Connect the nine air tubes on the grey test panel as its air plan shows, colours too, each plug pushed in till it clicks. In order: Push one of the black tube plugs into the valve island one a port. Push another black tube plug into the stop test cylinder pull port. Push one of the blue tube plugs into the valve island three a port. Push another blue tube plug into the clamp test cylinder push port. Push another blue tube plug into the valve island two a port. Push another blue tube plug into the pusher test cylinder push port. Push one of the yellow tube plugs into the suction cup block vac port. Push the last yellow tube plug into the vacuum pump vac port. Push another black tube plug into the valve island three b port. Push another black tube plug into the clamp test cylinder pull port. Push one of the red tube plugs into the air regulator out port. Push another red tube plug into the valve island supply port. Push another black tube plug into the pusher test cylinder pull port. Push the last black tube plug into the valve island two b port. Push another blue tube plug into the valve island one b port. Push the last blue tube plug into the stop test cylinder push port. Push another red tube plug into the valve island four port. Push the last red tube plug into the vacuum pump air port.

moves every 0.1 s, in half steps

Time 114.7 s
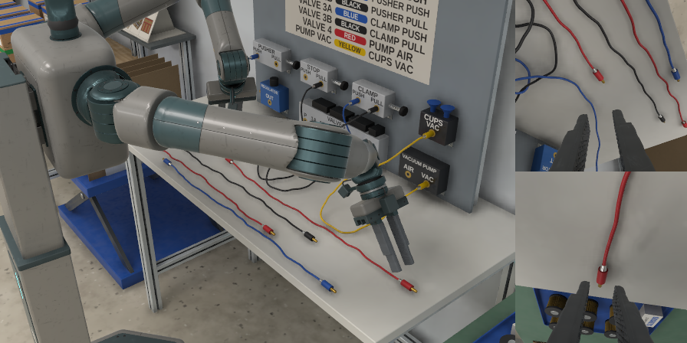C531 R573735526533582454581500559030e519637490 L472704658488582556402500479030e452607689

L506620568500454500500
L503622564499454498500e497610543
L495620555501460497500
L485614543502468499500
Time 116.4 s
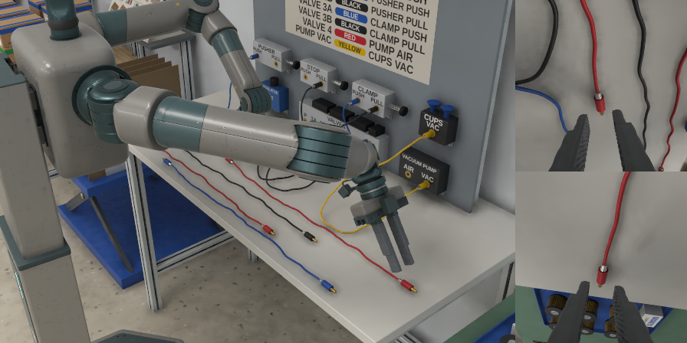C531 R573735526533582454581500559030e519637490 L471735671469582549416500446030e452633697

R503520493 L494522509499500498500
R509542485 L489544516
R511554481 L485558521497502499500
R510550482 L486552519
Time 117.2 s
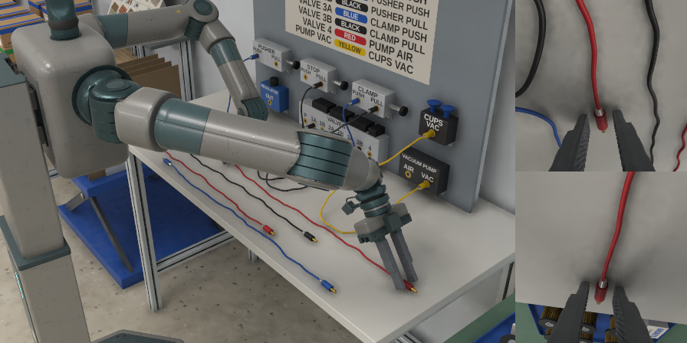C531 R576745522534582454581500559030e520642491 L469745675470582548415500447030e451640699

R497498499
hold
R498498501500500500470 L497500499500500500470
hold
hold
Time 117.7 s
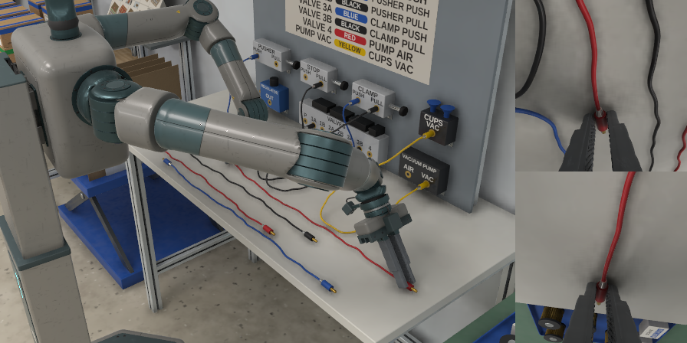C531 R576745522534582454581500559014e520642491 L469745675470582548415500447016e451640699

hold
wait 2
R501464516 L507476500
R503432534e508468516 L517452501e503488498
R505398556e507470515 L527422502e502448496
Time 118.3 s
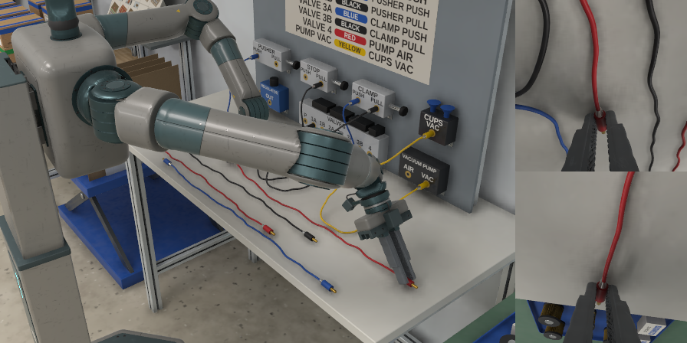C531 R576742524534582454581500559013e520640491 L471743674470582548415500447013e451638699

R504382569e514448534 L529406505e502456496
R496376579e517446541 L526396512500508500500e496418500
R490376585498498501500e519438552 L521396515500518500500
R481384596498488501500 L514400522502528499500
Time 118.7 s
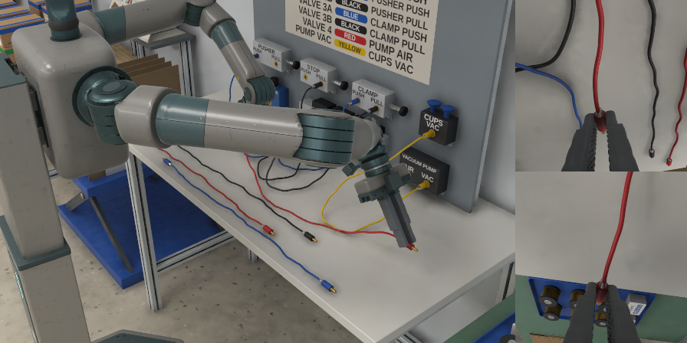C531 R577723536534582454581499559013e522632496 L475727676471582549413500450013e450627700

R473392603500476500500 L508408523500534500500
R463400609500466500500 L501412528500536500500
R454410613500462500500 L498412530500538500500
R445420618500460500500 L492414531500538500500
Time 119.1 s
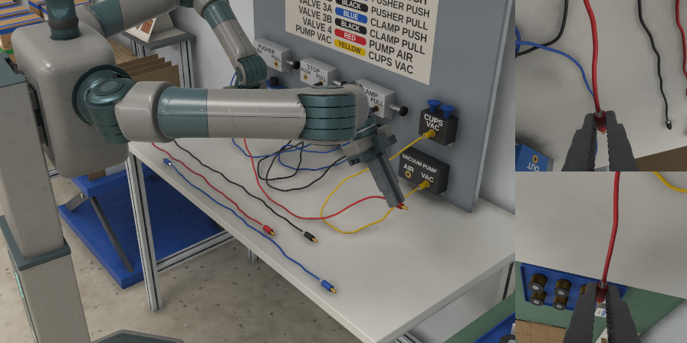C531 R573709551540582459572500569013e524624502 L477715679480582553406500466013e445614703

R438430621500458500500e511458557 L487416535500538500500
R432440623500458500500e511460565 L481420536500538500500
R425446624500458500500e511462572 L477422538500538500500
R421454625500458500500e510464574 L474422538501538502500
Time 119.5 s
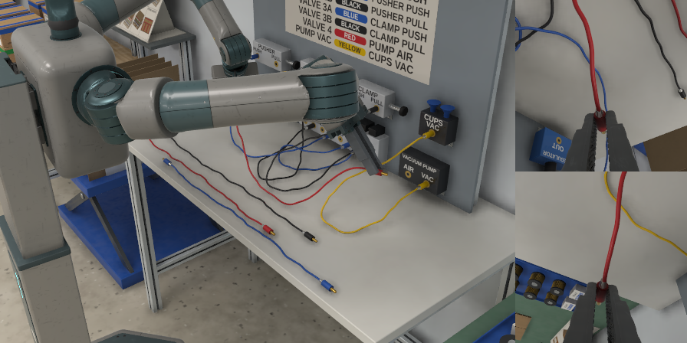C531 R562697573549582470552499585013e525617511 L475700685494583556401500490013e436604709

R418456624500458500500e509468580 L474422538501538502500
R415460624500458500500 L474424538502538499500
R414462622500458500500 L474426541500538500500
R410466622500458500500 L472428542500538500500
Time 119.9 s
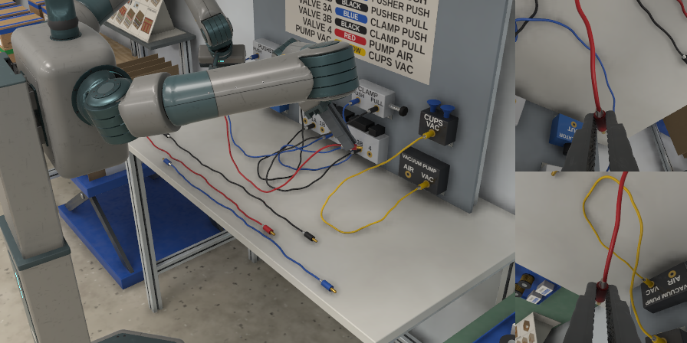C531 R549690593555582483531500595013e526612524 L471688691507582556401500511013e424594716

R407470622500458500500 L470430546500538500500
R403474619501458502500e495474596 L467436548500538500500e389468550
R402476618501458502500 L464442552500538500500
R399478617501458502500 L460458557500538500500
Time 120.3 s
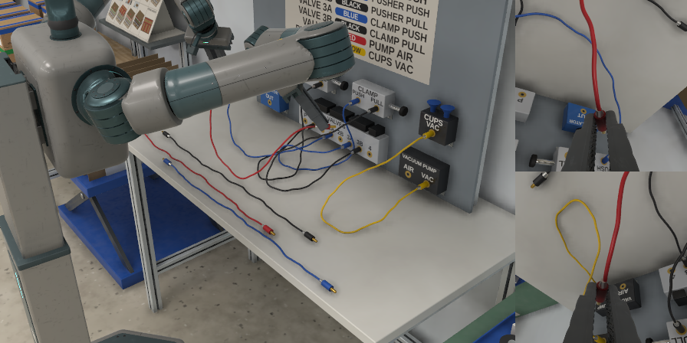C531 R534686612557582496508500600013e526608539 L466678699519582553405500533013e406588725

R398480615500458500500 L458476560500538500500
R396484615500458500500 L461506561502538499500
R395488613500456500500 L468534557502538499500
R393492612500456500500 L478554550502538499500e407562548
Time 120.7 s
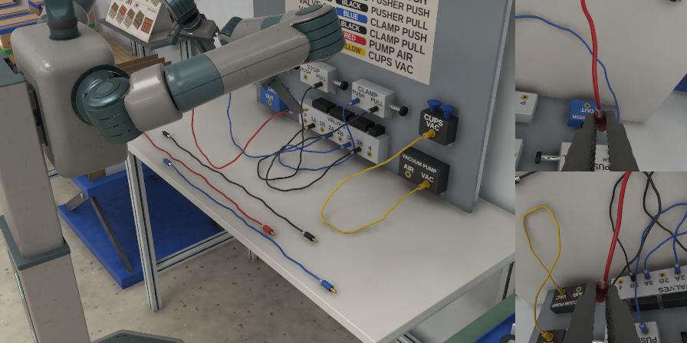C531 R518683631557582509484500599013e523605556 L460677709530582548415500552013e385593735

R392496610501456502500 L489566543501540502500e419574545
R395502610501458502500 L504570540500540500500e426586540
R400510614501458502500 L515570538500538500500e437596538
R413526620501458502500 L524572541502538499500e446588530
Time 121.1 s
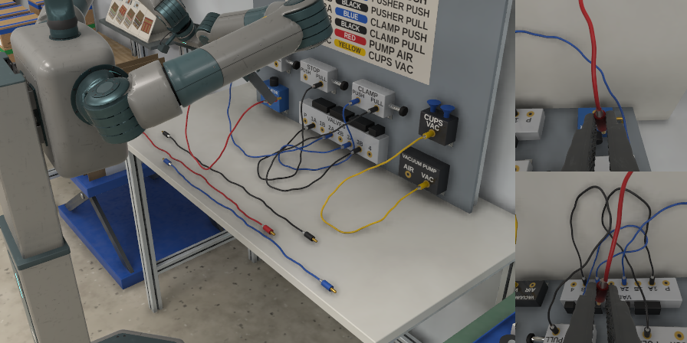C531 R501683650553582522461500592013e518605573 L460688716539583541428500569013e373606741

R431540625500458500500 L533572543502534499500e457570523
R457558625503466501500 L540576543502526499500e482572516
R483570621503474501500 L546578546e501568513
R510582615 L552580547
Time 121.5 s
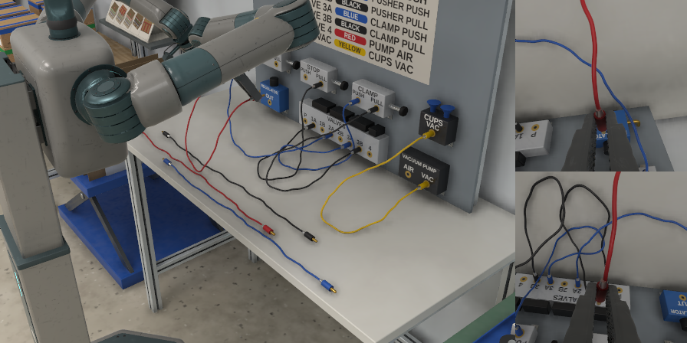C531 R492692670547582532444500583013e514612587 L466700724545582534440499580013e369618745

R531590606 L556580550499502498500
R548594597 L559578548
R560596590 L559576548
R571598580 L561574546
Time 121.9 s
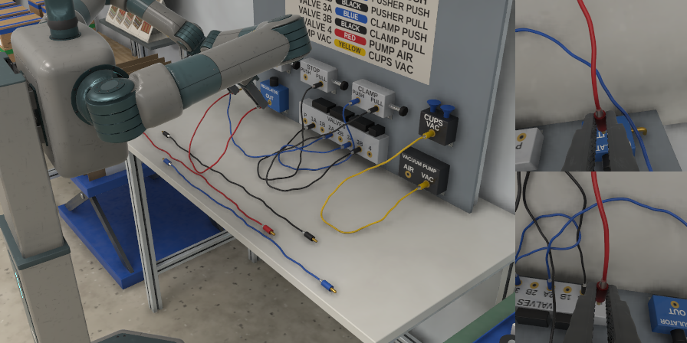C531 R498707687546582533442500581013e510624596 L475714732545583533441500581013e374625745

R578598573 L564572547502500499500
R587598568 L565572546e566534491
R588596562 L566570543e571532488
R583588556 L558562539
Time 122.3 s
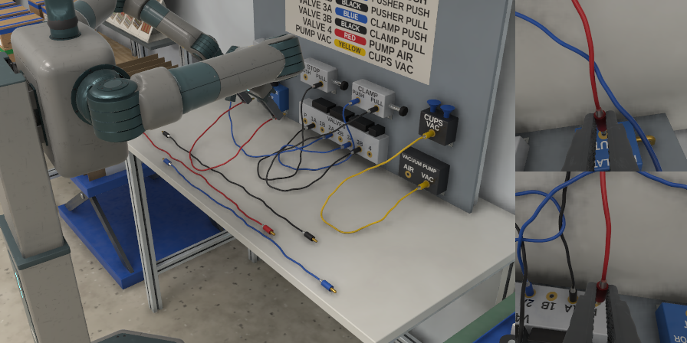C531 R511723700546583533441500581013e507637602 L486726741546582534441500581013e384631744

R573576546 L548550531
R549550528 L532530520
R528526510 L517514508
hold
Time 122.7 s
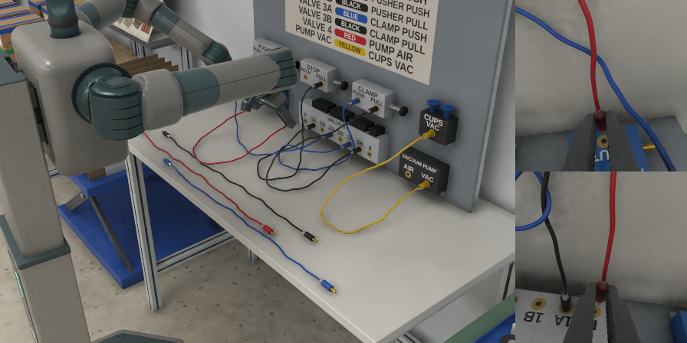C531 R520732706546582534441500581013e503645605 L492733745546582534441500581013e390634743

hold
hold
hold
hold
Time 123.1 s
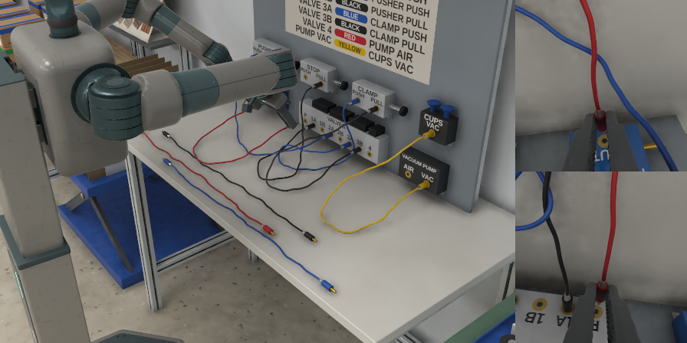C531 R521733706546582534441499581013e504645605 L492733745546582534441500581013e390634742

hold
R501498494 L500496496
hold
hold
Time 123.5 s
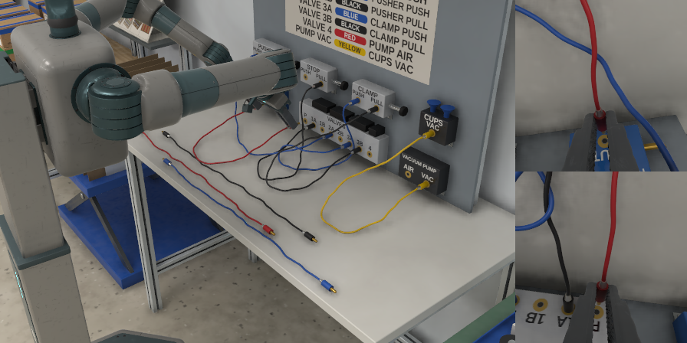C531 R521733706546582534442500581013e504645605 L492733745546582534441500581013e390634742

R500498496
hold
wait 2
R510496505500498500500 L510498505500502500500
R520496513 L522498512
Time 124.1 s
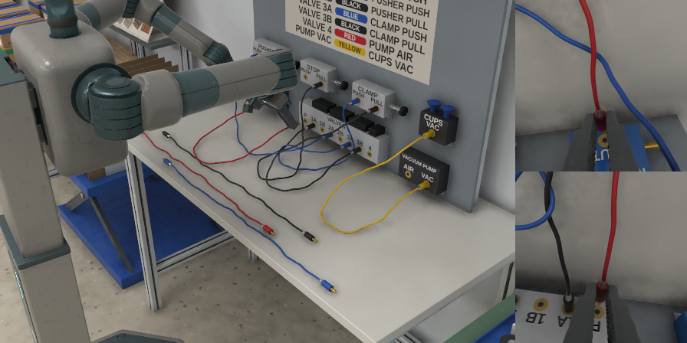C531 R522733706546582534441500581013e504646605 L493733745546582534441500581013e391634742

R526496519 L527498516
R525498517 L527498516500502500500
R524496515 L523496514
R523496514 L521496515
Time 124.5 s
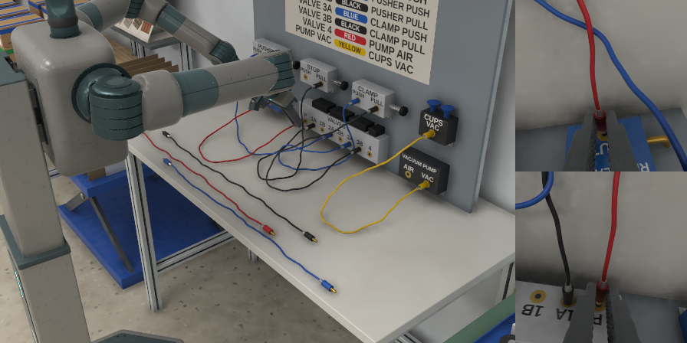C531 R526733710546582534441500581013e502647607 L497733748546582533442500581013e394634741

R528496518 L529496519
R534496523 L537496524
R534498523 L537498524
R525498517 L525496517
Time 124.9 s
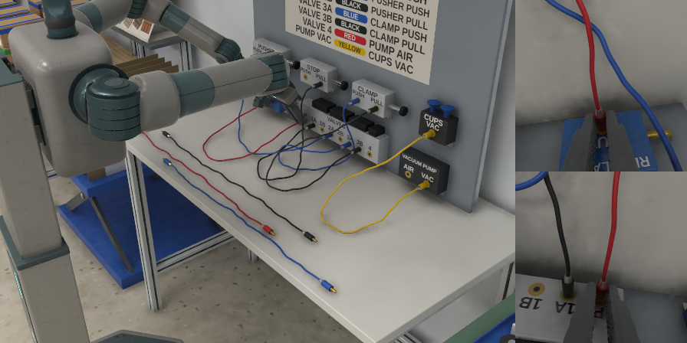C531 R529733712545583533441500581013e499648609 L500733751545583532442500581013e397635740

R510498505 L510498505
R498498497 L498496497
R496498493 L497496495
L497496495
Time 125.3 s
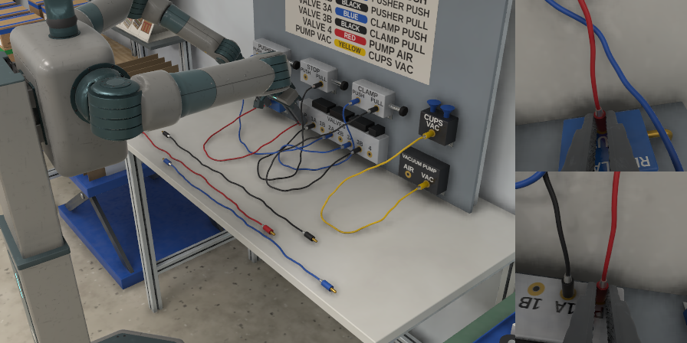C531 R529733712546582534441500581013e500648609 L500733751546583533442500581013e397635740

L497496495
hold
hold
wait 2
R496496493 L497496495
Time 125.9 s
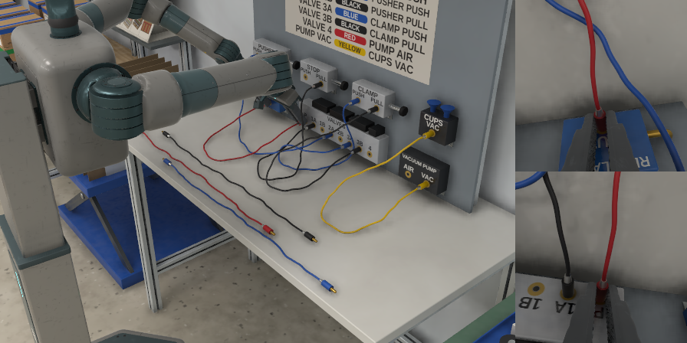C531 R529733712546582534441500581013e501648608 L500733751546582533442500581013e396635741

L496494493
hold
hold
hold
R497496495502500499500 L498494497
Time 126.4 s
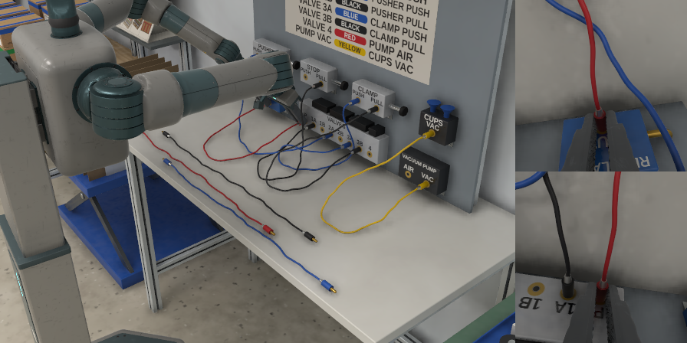C531 R529733712546582534441499581013e501647608 L500733751546582533442500581013e396635741

hold
hold
hold
R497496495498500501512 L497496495502500499512
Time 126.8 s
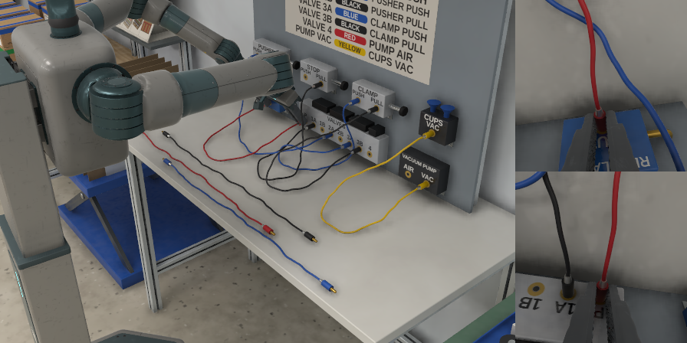C531 R529733712546581535441499580013e501647608 L500733751546582533442500581013e396635741

hold
hold
hold
R492490491 L494490494498500501500
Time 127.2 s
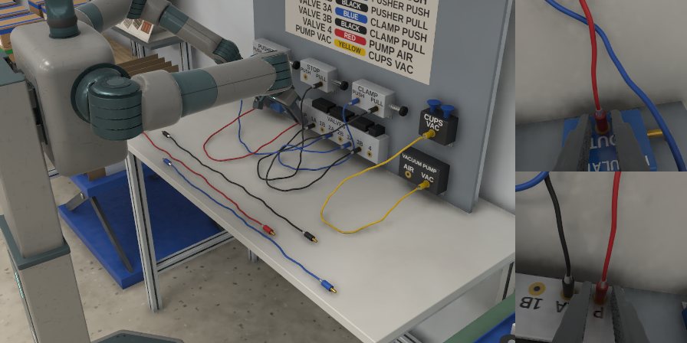C531 R529733711546582534441500580025e501647608 L500733750547582533442500581025e396635741

R472468475 L480470484
R450440459500500500505 L467444474
R431416445 L458416468500498500500
R423402436 L459398474500492500505
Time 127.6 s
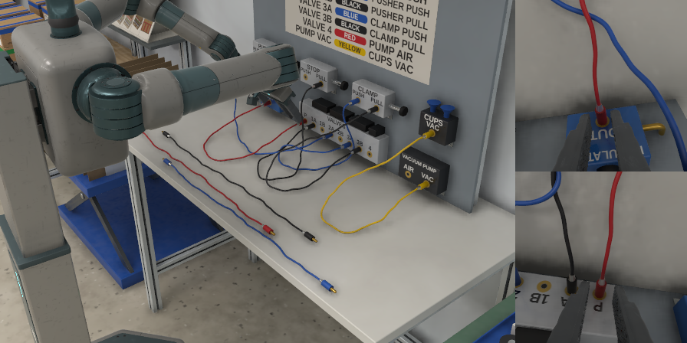C531 R523726707546582535440500580030e505641604 L496726748546582533442500581025e391631742

R422396431 L467388486500482500500
R427394428 L477386498501472502500e497440495
R432392425 L487388506501464502500e514436489
R442390421498506501500 L493388512501460502500
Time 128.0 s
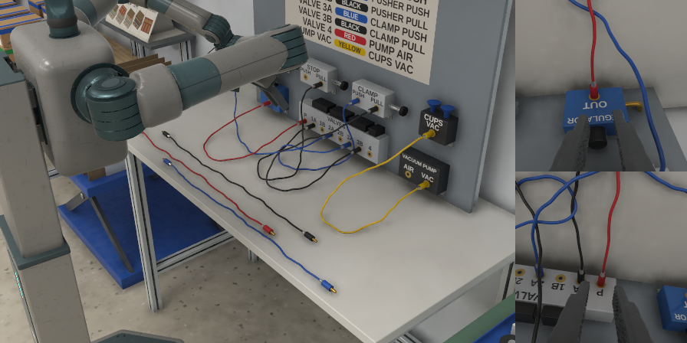C531 R512712698546582535440499580030e510627597 L492711747543582538434500575030e387622742

R456386414498514501500 L494388513500458500500
R475386409498526501500 L483392511500456500500
R501390402498538501500 L461404502500456500500
R522406393498546501500 L439428490501458502500
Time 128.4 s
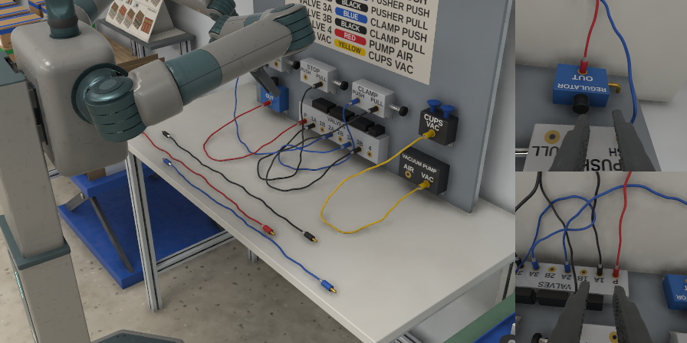C531 R506692683549582530450499586030e512613591 L489692749532582547416501555030e389613740

R535434377498550501500 L415462476501458502500
R539468365497550499500 L406496468501458502500
R538500356497552499500 L401522461501456502500e492500503
R534522354497552499500 L400538460501456502500
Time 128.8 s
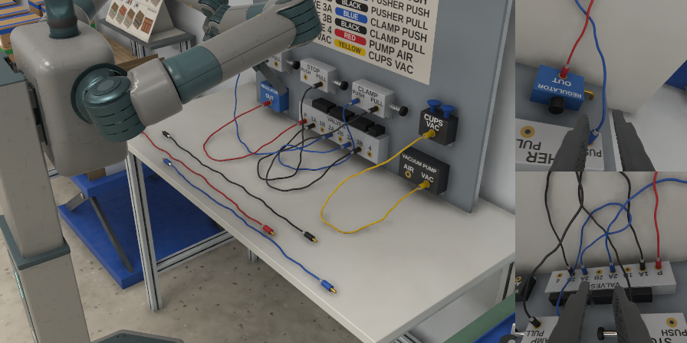C531 R511684663555582515474500597030e515607581 L476688745520582553406500534030e387610740

R528540356500552500500 L402548459500456500500
R524552356498552501500 L405554459500456500500
R520560358498552501500 L406558458500458500500
R518564362498552501500 L409560459501458502500
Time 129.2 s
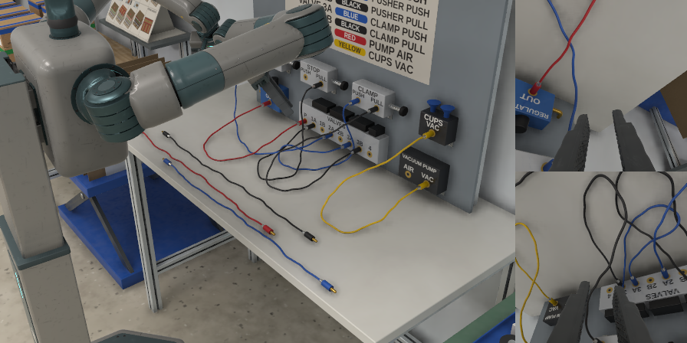C531 R516692640557582499502499600030e520611572 L460697739507582557401501511030e386613741

R517568363497552499500 L409562459499458503500e520534501
R513570365499552498500e522534453 L411562458499458503500e518534503
R511572366499552498500e515518457 L410560456500456500500e517536504
R510572368500552500500e516520451 L408560457500456500500e511542502
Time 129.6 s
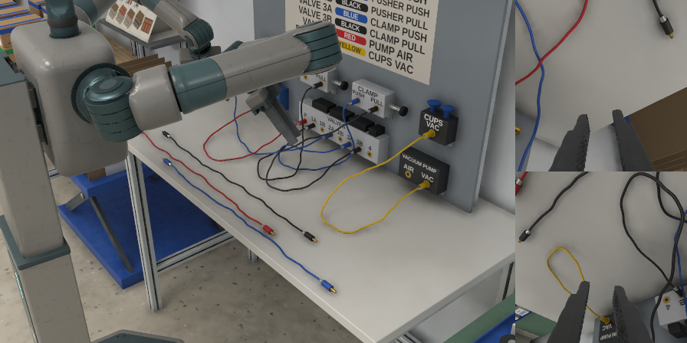C531 R519703619555582483531500595030e524617564 L446707732493582557401500487030e388619742

R508570369498552501500 L410558456500456500500e509544503
R508572369498550501500 L411560458501458502500e508546505
R508574369498550501500 L412564456501458502500e508548505
R508576369500550500500 L415566457501458502500
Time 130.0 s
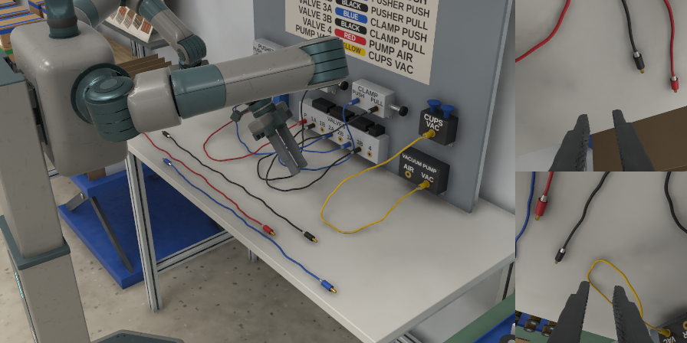C531 R520715598547582468556500583030e527623554 L432717726480582554407500464030e389626742

R507578374500552500500 L418572458500458500500
R503584384500548500500 L426576462500462500500
R502586404500540500500 L437578469500470500500
R500578426500528500500 L453568478
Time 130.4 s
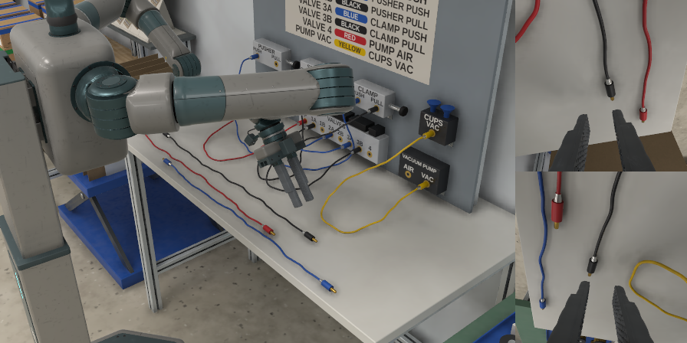C531 R521728580537582456576500565030e530633542 L420729720469582548417501445030e389635743

R498552456500516500500 L471546485
hold
R497506492
hold
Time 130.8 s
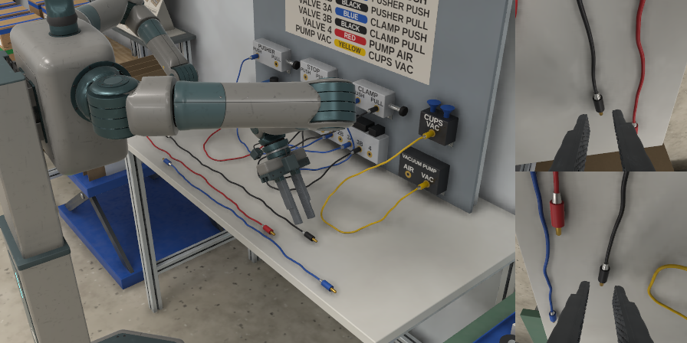C531 R521735574534582454581500559030e530638539 L416735718467582547419500442030e389640743

hold
L499498498500498500500
hold
R500498500
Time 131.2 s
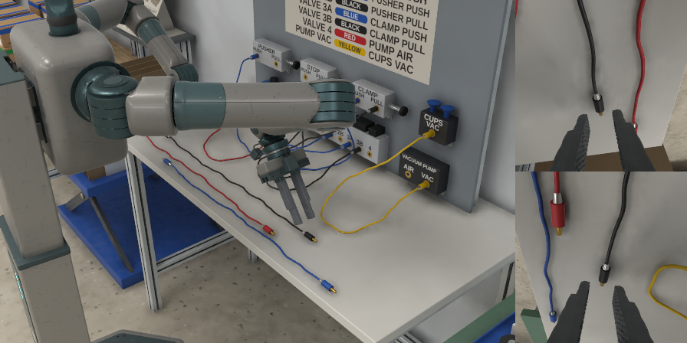C531 R521735574534582454581500559030e530638538 L416735718467582547419500442030e389640743

R501500502
R500500504
hold
R498498501
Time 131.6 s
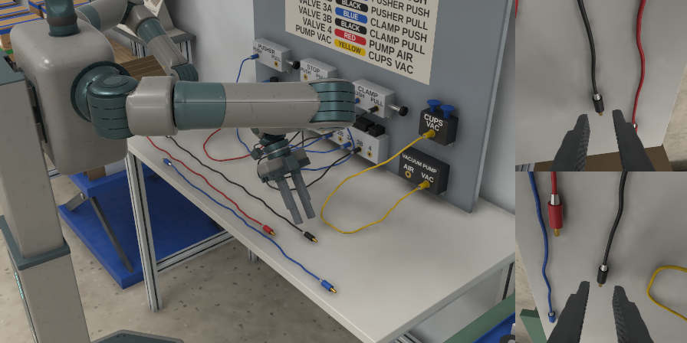C531 R522735575534582454581500559030e530638539 L416735718466582547419500441030e389640743

R499498498
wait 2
R503514493 L496512505
R507536486 L493536514498500501500
R511552481 L488552522
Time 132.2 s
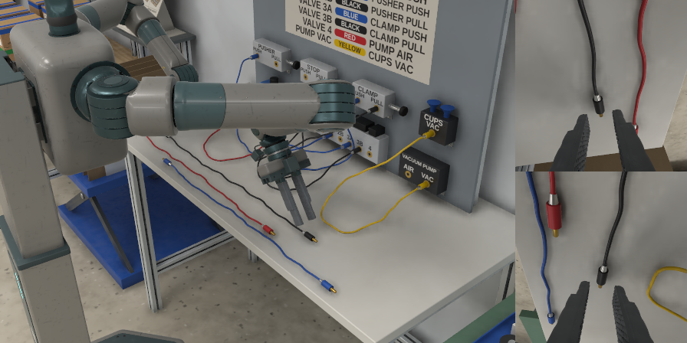C531 R522737574534582454581500559030e530639539 L416737719466582547419500441030e389641743

R511554481 L487554520
R509542487 L490542514
R503524491
R501510494
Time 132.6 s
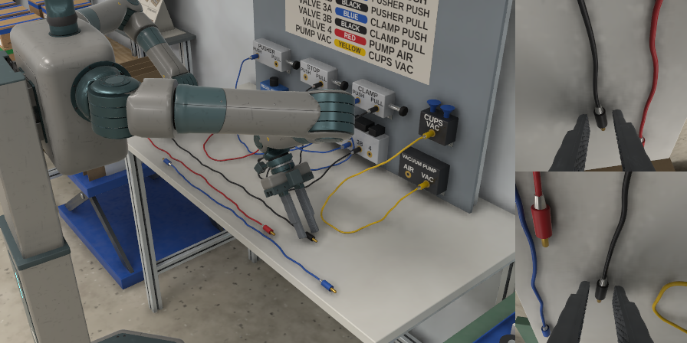C531 R524745572534582454581500559030e529644537 L414745722466582546419499441030e387645743

L499502498
L499500498
R499500498500500500470 L499500498499500498470
hold
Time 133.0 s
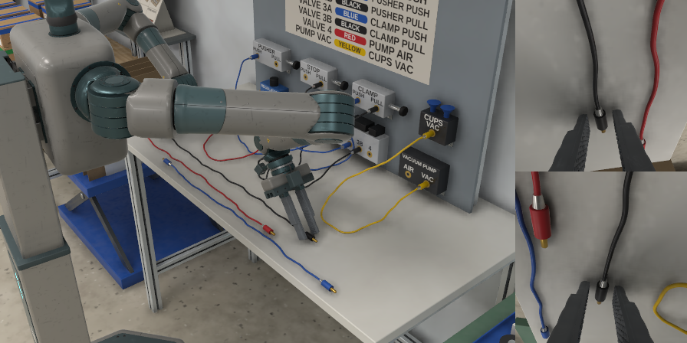C531 R524745572534582454581500559029e529644537 L414745722466582546419499441019e387645743

hold
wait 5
L500500500
L501500502
hold
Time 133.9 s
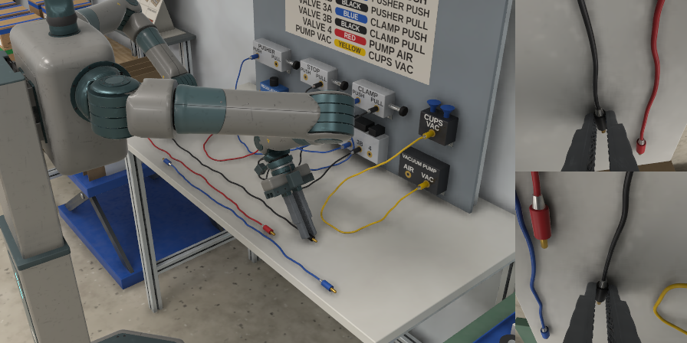C531 R524745572534582454581500559013e529644537 L414745722466582546419499441013e387645743

hold
hold
R501466513 L509478499
R502434529500496500500 L518456498502502499500
R502396544500484500500 L522430493502510499500
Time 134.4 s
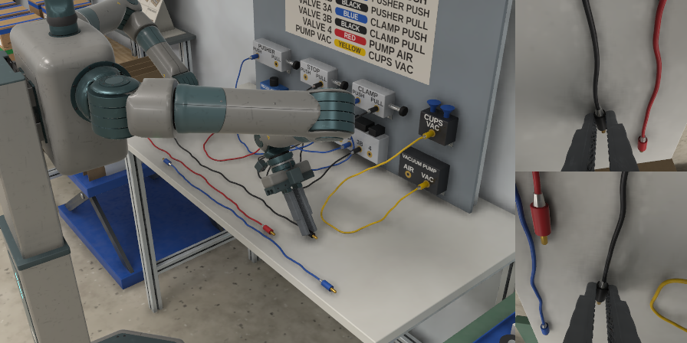C531 R524742573534582454580500560013e529642538 L416743723467582546419500442013e387644743

R496378550500470500500e501414523 L517416486500520500500e507452500
R489366550499458498500e497434518 L501416480500530500500e498450504
R481362548499452498500e494400520 L490422478501534502500
R476362544499450498500e491396513 L489430479501536502500
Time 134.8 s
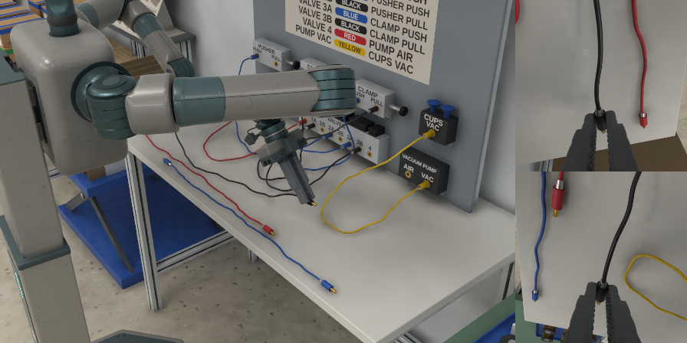C531 R523722582543582462567500574013e530629540 L417730720474582550412500453013e386636744

R472360542500450500500e486384511 L505432485501538502500
R469362541498450501500 L529438493500538500500
R469362541498450501500 L550444501500538500500
R468364542500450500500 L565452505500538500500
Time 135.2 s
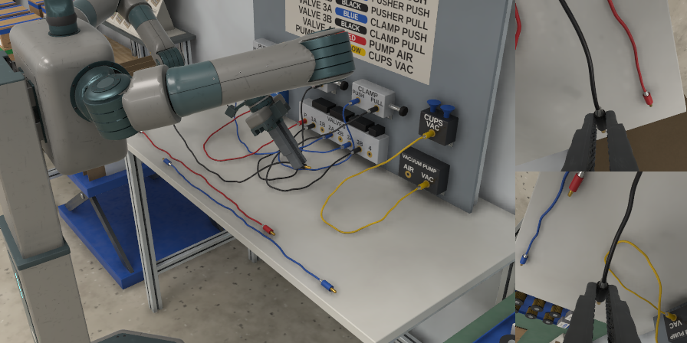C531 R519702588551582473547500588013e527611541 L419721719483582554404500470013e385629744

R466366543500450500500 L572456508500538500500
R464368552500450500500e467402490 L575460509502538499500
R464372562500450500500 L576460511502538499500
R461386580500450500500 L577462512502538499500
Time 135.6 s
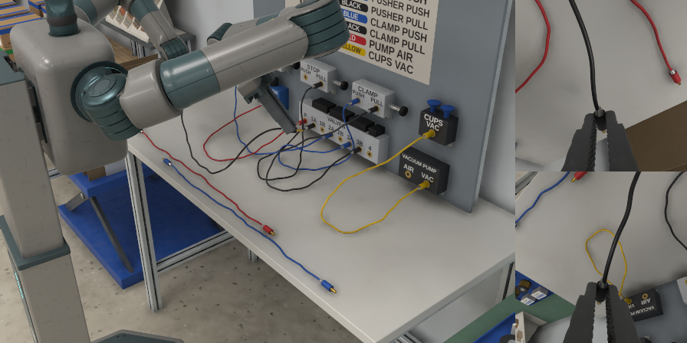C531 R514678597557582491516500599013e522595539 L432714720496582557400500494013e387624743

R461408599500450500500 L577464512500538500500
R468456616500450500500 L579466511500540500500
R477502627500450500500e496508572 L580466513500540500500e501468494
R489550626500450500500e511540572 L580466513502540499500e500468496
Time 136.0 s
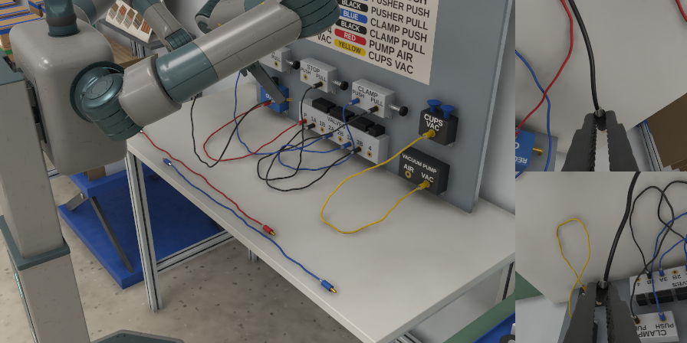C531 R508668615557582506489501599013e519589546 L445709723508582556401499515013e387619742

R500578619502448499500e517562560 L580466513501538497500
R513596608502448499500 L578466510499538498500
R525602601503448501500 L578466510499538498500
R535604594503450501500 L578466507500538500500
